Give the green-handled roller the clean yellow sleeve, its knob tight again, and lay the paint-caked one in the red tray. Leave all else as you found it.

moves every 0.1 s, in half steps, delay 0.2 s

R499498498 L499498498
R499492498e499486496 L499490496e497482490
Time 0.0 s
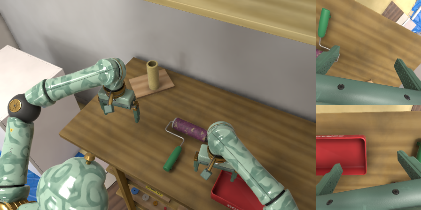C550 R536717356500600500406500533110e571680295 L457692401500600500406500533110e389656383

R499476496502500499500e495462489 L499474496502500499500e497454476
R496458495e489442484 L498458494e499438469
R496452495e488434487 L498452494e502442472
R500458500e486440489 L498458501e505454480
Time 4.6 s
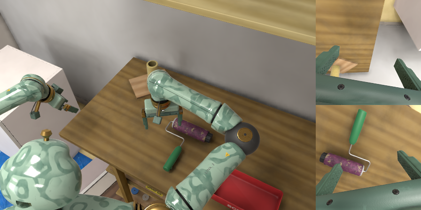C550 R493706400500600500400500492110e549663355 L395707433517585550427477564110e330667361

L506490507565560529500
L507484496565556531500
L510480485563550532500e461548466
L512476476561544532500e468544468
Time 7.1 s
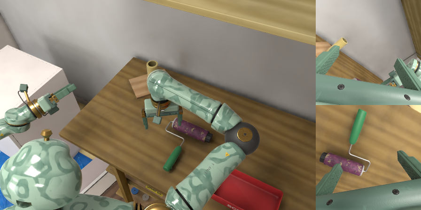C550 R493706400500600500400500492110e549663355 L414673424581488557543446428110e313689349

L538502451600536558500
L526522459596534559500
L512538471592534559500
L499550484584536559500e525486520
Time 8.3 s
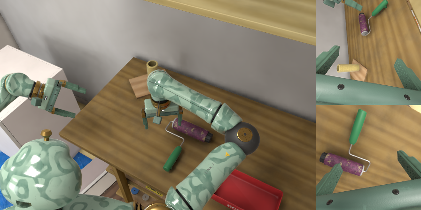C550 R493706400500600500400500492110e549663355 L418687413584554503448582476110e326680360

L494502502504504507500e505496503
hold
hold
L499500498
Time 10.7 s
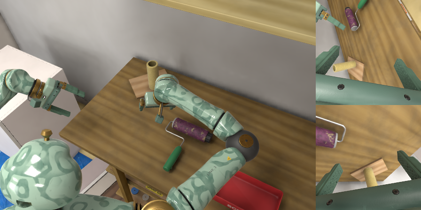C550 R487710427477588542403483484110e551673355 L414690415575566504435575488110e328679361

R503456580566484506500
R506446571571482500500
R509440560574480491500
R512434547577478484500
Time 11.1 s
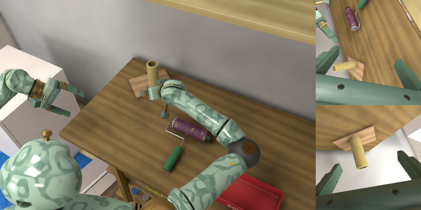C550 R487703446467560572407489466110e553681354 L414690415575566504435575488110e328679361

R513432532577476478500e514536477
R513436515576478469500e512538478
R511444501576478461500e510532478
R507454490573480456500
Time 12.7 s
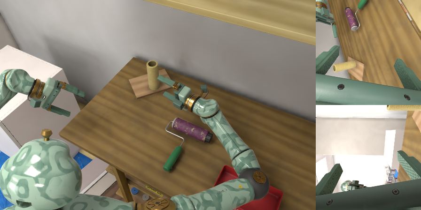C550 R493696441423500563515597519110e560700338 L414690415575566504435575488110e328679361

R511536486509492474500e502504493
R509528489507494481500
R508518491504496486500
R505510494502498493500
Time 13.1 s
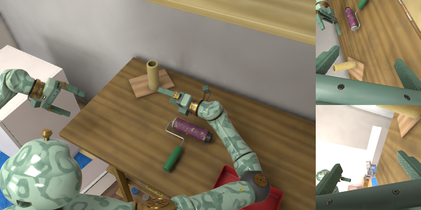C550 R496707437419515557538587531110e561701337 L414691415575566504435575488110e328679361

hold
hold
hold
hold
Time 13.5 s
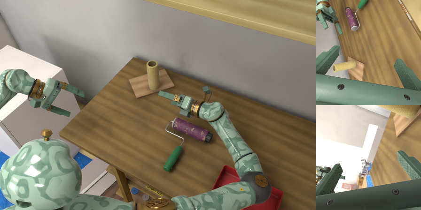C550 R497709437419517556541585533110e561701336 L414691415575566504435575488110e328679361

hold
R499496498
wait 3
R503502497492500500469 L498502501506504513460
R508506493480502502500 L497506503509508524460
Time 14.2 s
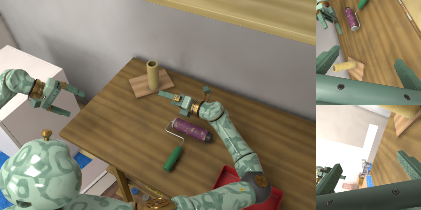C550 R497709436419517556541585533110e561701336 L414691415575566504435575488110e328679361

R517512487463508502500 L497508505511510536460
R522520483446512501500 L495510506512512540483
R527522480436518502500 L497506503508508527500
R531526478430524502500 L498502501503502512500
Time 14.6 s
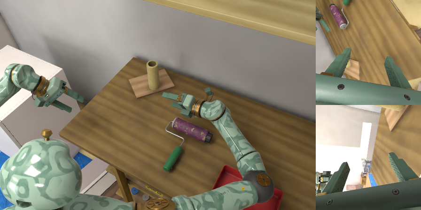C550 R499711435421525555541589518079e562698335 L413692416563577504423563496068e332673363

R531526476430528502500 L498500501501500504500
R533524476431532499500
R534526475433536499500
R535526477437542498500
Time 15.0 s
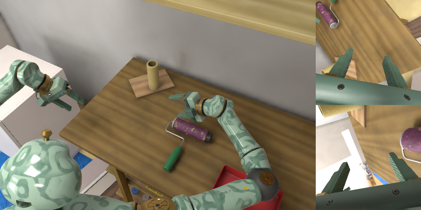C550 R506717430430553548536584459079e563691334 L413693416553585505415553501060e335668364

R535524477438544495500
R534522475440546493500
R534522475445550489500
R534522475449554488500
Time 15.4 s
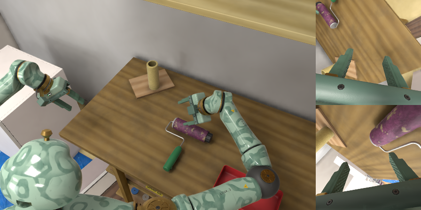C550 R514723425446575537517553417079e563689335 L413693416553585505415553501060e335668364

R534522475450556487500
R534522475454558484500
R533520476460554483500
R529516479468550482500
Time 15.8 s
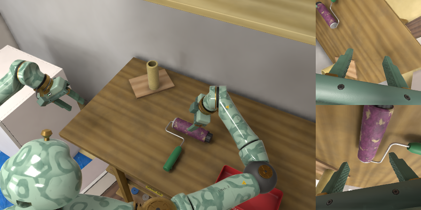C550 R522728420466591523481517403079e562688338 L413693416553585505415553501060e335668364

R521510486478536488500
R512506490487522491500
R507502494494510495500
hold
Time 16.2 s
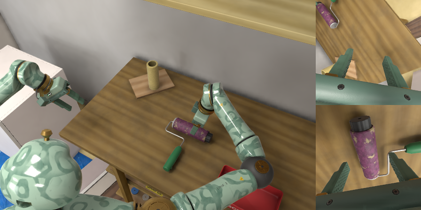C550 R528731416481598511451500413079e561687341 L413693416553585505415553501060e335668364

hold
hold
R498512501
R497528503
R494550508
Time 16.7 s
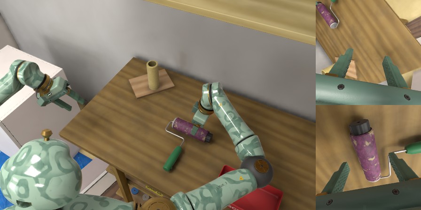C550 R528731415483598510449500414079e560687342 L413693416553585505415553501060e335668364

R491566511
R490564509
R493548506
R496530501
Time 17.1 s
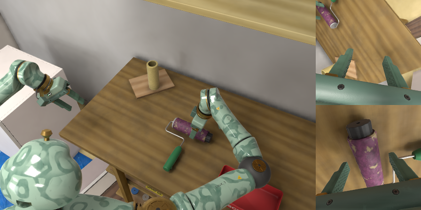C550 R527741417483598510449500414079e559690343 L413693416553585505415553501060e335668364

R498516501
R498504501
hold
hold
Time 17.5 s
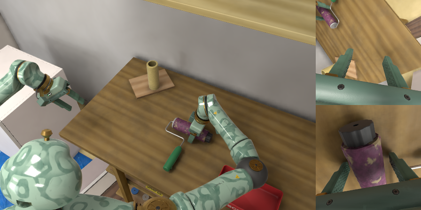C550 R526749418483598510449500414079e559693344 L413693416553585505415553501060e335668364

hold
R499500498500500500460
R499500498500500500460
R500498500500500500460
R500498500500500500490
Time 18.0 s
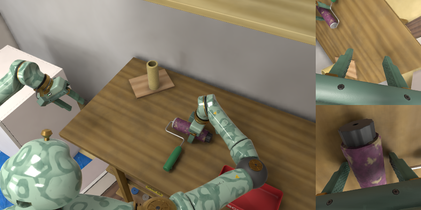C550 R526749418483598510449500414079e559693344 L413693416553585505415553501060e335668364

R500498500500500500490
R499498498500500500490
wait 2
R501492498
R501484498
R499466498
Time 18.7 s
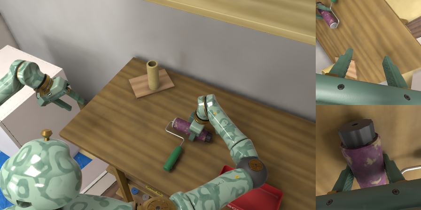C550 R526750418483598510449500414053e558693344 L413693416553585505415553501060e335668364

R498446499501498502500
R489432499503486503500
R478432496505470503500
R465440494507452504500
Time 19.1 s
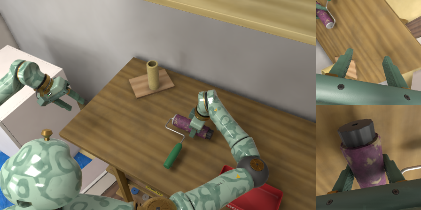C550 R526741418483598510451501413053e559691344 L413693416553585505415553501060e335668364

R452450493512434505500
R444454493515422508500e492484515
R440456495517420510500e490484517
R442458494521420508500
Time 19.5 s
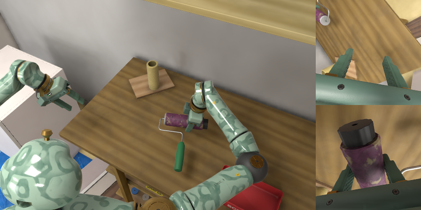C550 R517730417476597509491507401053e558688346 L413693416553585505415553501060e335668364

R441460492524418510500
R441462492526420509500
R440466493528422511500
R441472492528422511500
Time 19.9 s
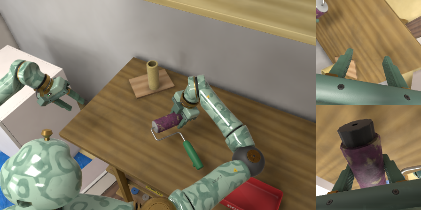C550 R504721416465593506550524417053e556685349 L413693417553585505415553501060e335668364

R441476492531422512500
R441480492535424513500
R441484492537426512500
R443486492537426512500
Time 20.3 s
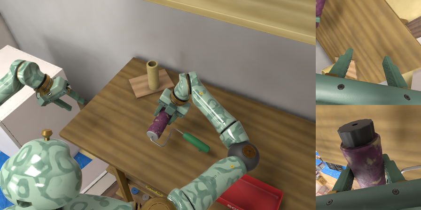C550 R491716415454589503584544468053e553685353 L413693417553585505415553501060e335668364

R441490492539426514500
R442494494541428513500
R443498492544430514500
R443502492546432516500
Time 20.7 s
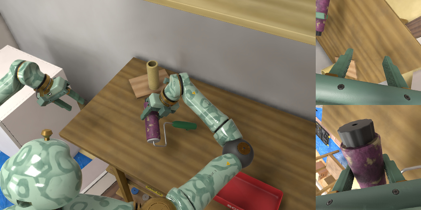C550 R479714414445584500581553524053e550687357 L413693417553585505415553501060e335668364

R441508492548432515500
R442508494551434516500 L505500496500502500500
R444510493553436518500 L517504493502506501500
R448512492553440516500 L540510488506510500500
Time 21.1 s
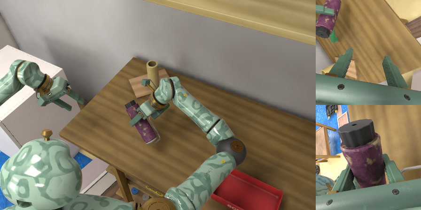C550 R465716413436576496541539583053e546691361 L413693416553585505415553501060e335668364

R450516494551446516500 L566516483513518500500
R461522495537460514500 L581522478515522502500
R480532497521480506500 L587524477515524502500
R496530499509494502500e499508498 L575518480513522500500
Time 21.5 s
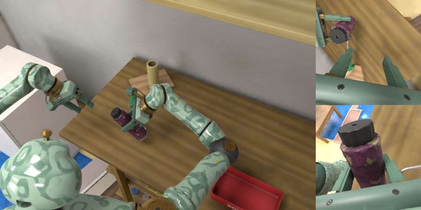C550 R454719412429570494501509600053e542696364 L422695414553585505415552511060e340669366

R499516498 L552512487508514500500
R501502498502500499500 L527506492506508500500
L509502495
hold
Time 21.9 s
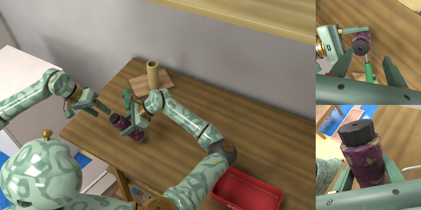C550 R451725412427568494491500600053e541699364 L438700410552585504418549529060e349670370

R500496500
hold
R499500498
R499508498
R502512499
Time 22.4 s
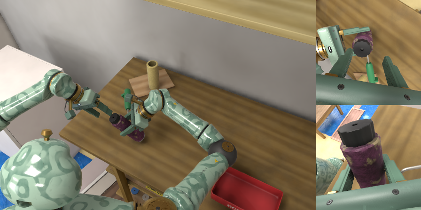C550 R451725412427568494491500600053e541699364 L439700410553585505418549530060e350670370

R502512499
R501506498
R499500498
hold
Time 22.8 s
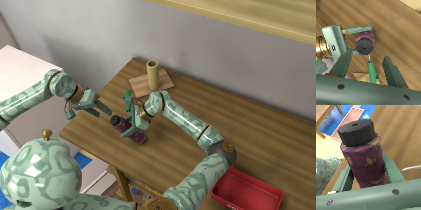C550 R451729412427568494491500600053e541700364 L439701410553585505418549530060e350670370

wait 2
R502498499 L514512498500502500500
R502500499 L527528498502504499500
R502502499 L537542498504506501500
R499502498 L541546498504506501500
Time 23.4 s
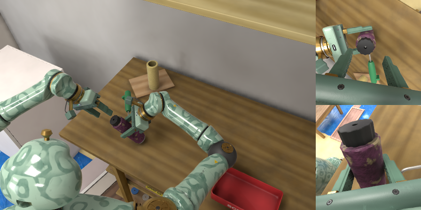C550 R451729412427568494491499600053e541701364 L440702410553585504418549530060e351671370

R499502498 L531536499
L515520500
L504506499
hold
